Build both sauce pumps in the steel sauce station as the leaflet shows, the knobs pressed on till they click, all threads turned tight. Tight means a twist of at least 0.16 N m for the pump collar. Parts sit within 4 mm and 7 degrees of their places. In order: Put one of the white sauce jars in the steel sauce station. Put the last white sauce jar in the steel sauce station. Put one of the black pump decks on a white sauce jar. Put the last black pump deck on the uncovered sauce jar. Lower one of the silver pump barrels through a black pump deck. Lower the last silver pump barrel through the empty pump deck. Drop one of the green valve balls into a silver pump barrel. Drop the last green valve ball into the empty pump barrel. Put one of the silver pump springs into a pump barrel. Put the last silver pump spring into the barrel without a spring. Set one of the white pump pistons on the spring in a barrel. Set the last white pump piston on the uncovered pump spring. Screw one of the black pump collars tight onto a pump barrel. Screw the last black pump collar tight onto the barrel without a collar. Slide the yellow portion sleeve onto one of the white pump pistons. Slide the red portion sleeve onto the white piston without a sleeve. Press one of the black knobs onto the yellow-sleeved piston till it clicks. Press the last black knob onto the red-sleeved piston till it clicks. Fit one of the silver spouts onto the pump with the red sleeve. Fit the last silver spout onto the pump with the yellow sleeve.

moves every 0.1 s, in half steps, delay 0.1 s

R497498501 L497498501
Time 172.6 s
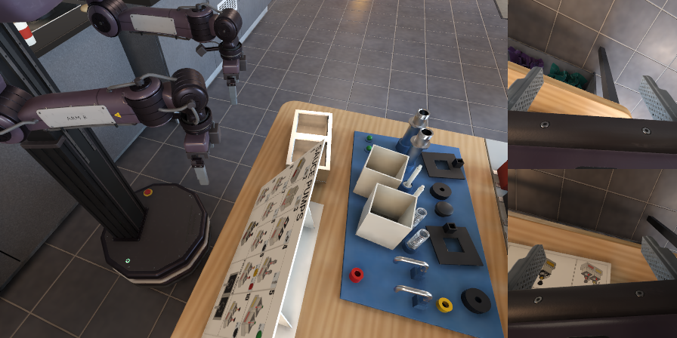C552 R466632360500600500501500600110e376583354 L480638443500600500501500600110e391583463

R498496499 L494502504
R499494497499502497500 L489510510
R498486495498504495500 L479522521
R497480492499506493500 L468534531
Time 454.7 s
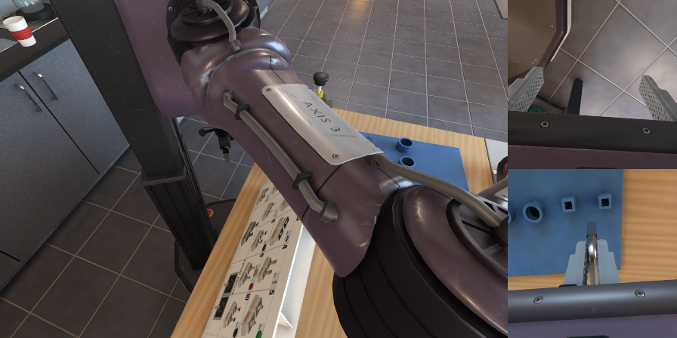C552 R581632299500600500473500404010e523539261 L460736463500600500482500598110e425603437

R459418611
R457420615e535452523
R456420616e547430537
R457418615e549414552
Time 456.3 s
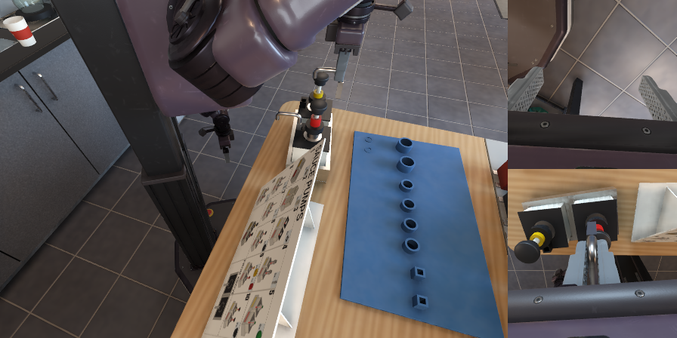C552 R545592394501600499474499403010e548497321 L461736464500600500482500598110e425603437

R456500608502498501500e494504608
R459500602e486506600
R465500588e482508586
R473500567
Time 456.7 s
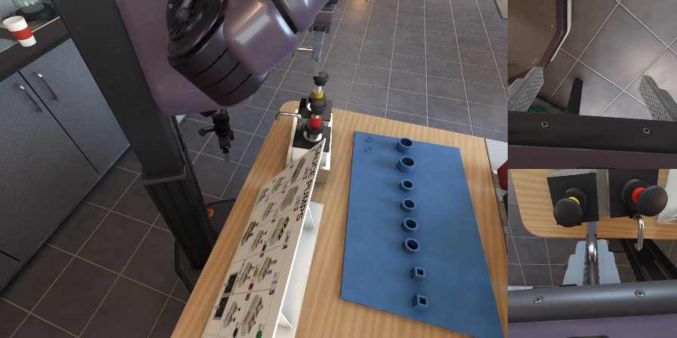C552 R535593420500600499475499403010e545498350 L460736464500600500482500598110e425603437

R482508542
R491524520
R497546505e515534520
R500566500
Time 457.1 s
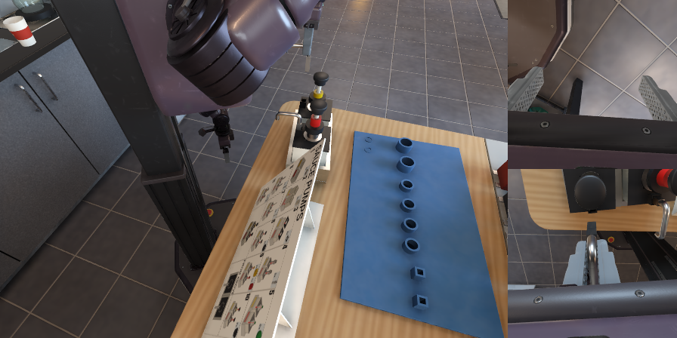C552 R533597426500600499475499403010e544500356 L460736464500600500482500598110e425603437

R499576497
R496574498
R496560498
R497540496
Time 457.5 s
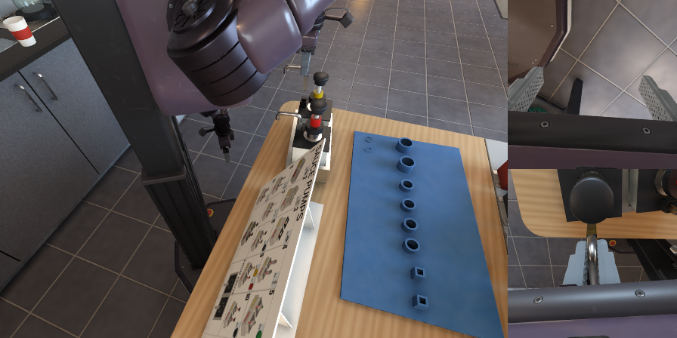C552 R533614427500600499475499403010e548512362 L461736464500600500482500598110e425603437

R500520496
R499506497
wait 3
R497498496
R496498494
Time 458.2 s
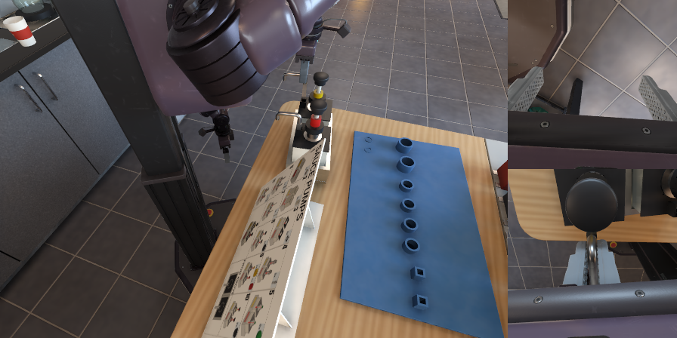C552 R533617426500600500475500403010e549513362 L460736464500600500482500598110e425603437

R499500493
hold
hold
hold
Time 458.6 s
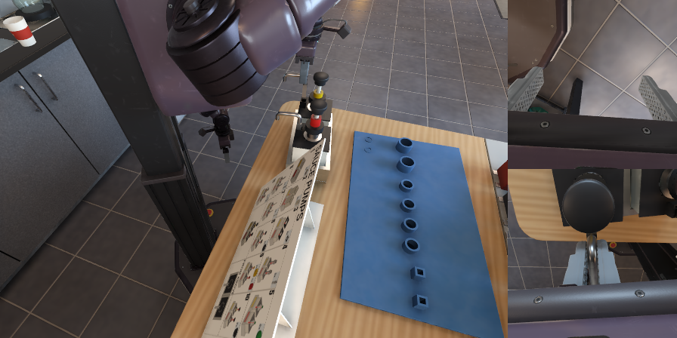C552 R533617426500600500475500403010e549513362 L460736464500600500482500598110e425603437

hold
R497504496
R497510496
R499510497
R499510497
R499510497
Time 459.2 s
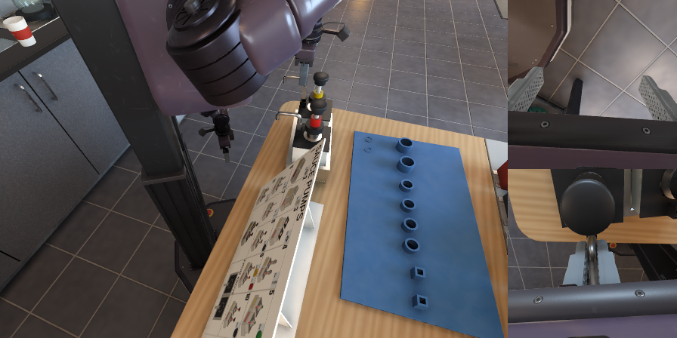C552 R533619426500600500475500403010e549515362 L460736464500600500482500598110e425603437

R499510497
R496510498
R496510498
R499510497500498500500
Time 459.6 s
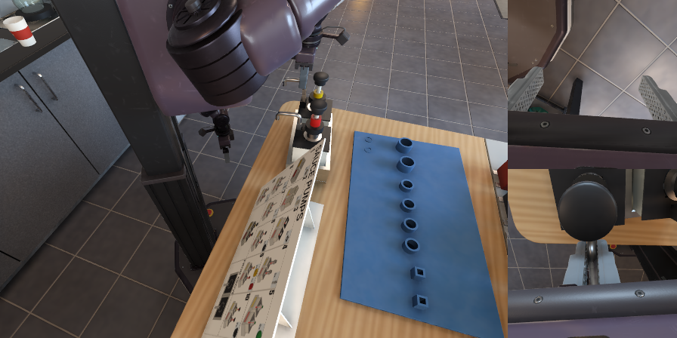C552 R533622426500600499475500403010e549516363 L460736464500600500482500598110e425603437

R499510497
R499510497502498501500
R497508496
R498508495500498500500
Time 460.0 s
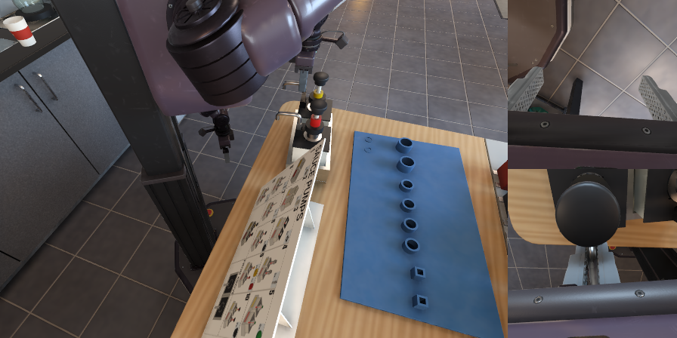C552 R533624426500600500476500403010e550517363 L460736464500600500482500598110e425603437

R498510495500496500500
R498510495
hold
R499500497
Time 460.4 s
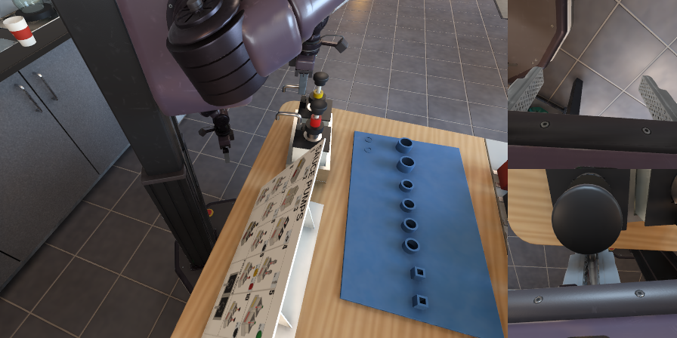C552 R533627425500600500478500402010e550518363 L460736464500600500482500598110e425603437

R499498497
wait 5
R499500497500500500525
hold
hold
hold
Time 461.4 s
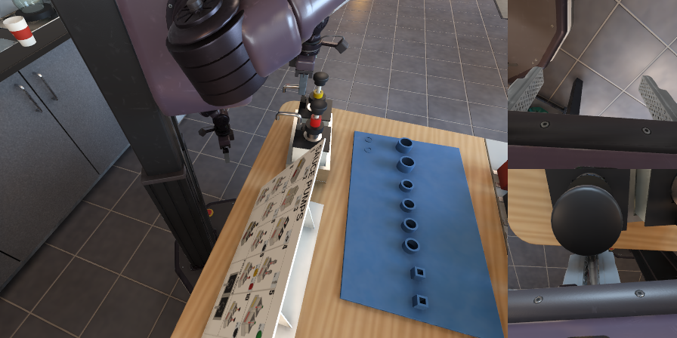C552 R533627425500600500478500402023e550519363 L460736464500600500482500598110e425603437

hold
hold
R496492498
R498484499501500498500
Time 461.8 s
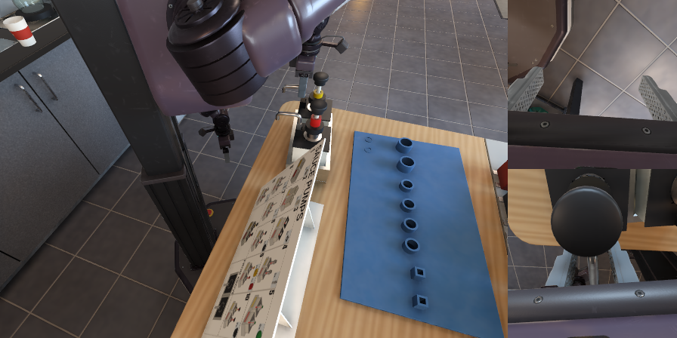C552 R533626425500600500478500402035e550518363 L460736464500600500482500598110e425603437

R499470497
R499452497
R498432495
R498418490
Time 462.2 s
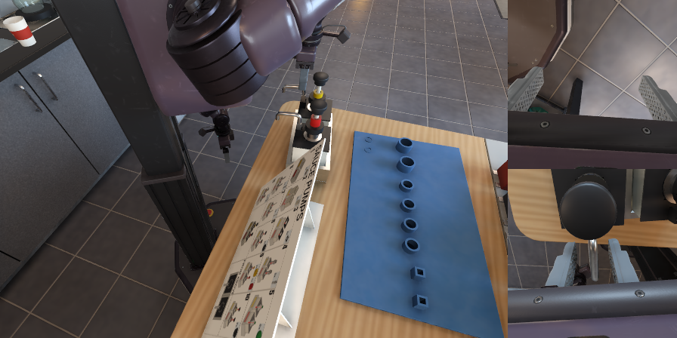C552 R533616425500600500478500402035e550513360 L460736464500600500482500598110e425603437

R499410479
R500410462e492448452
R501420452
R501434447
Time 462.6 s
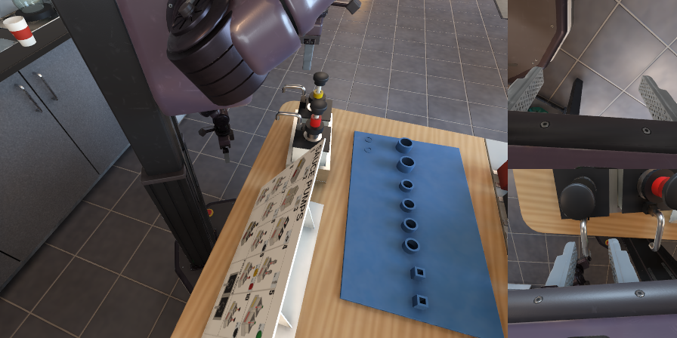C552 R533597418501600500478501402035e549502349 L460736464500600500482500598110e425603437

R502454454
R499474469
R499488484
R499496493
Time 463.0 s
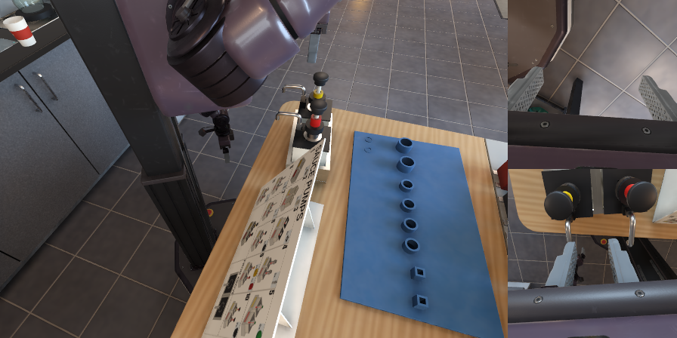C552 R534590411500600500478500402035e549499341 L460736464500600500482500598110e425603437

hold
hold
hold
hold
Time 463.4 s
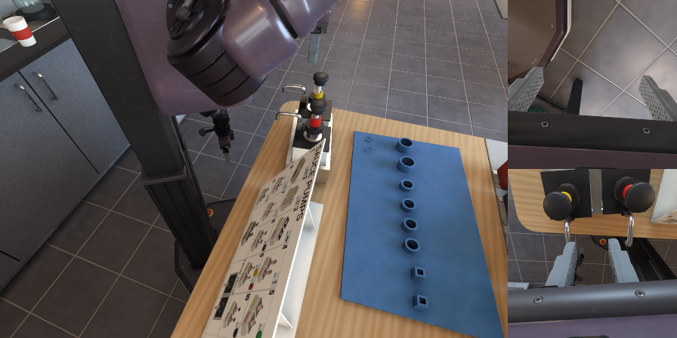C552 R534590411500600500478500402035e549499341 L460736464500600500482500598110e425603437

hold
hold
hold
hold
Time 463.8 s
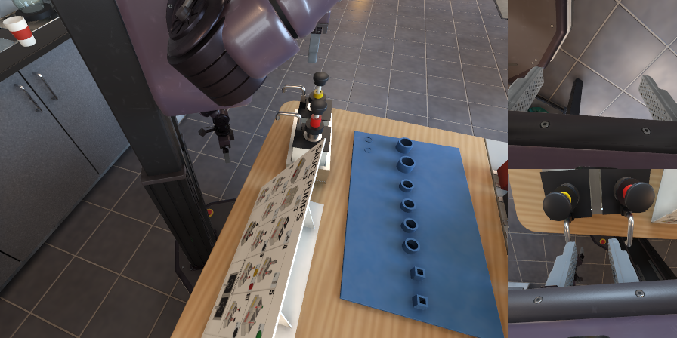C552 R534590411500600500478500402035e549499341 L460736464500600500482500598110e425603437

hold
hold
hold
hold
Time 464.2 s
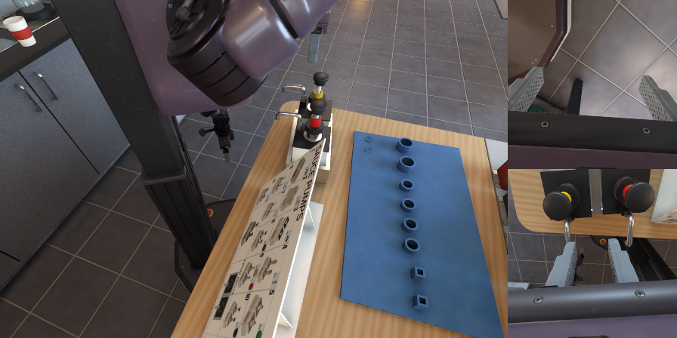C552 R534590411500600500478500402035e549499341 L460736464500600500482500598110e425603437

done
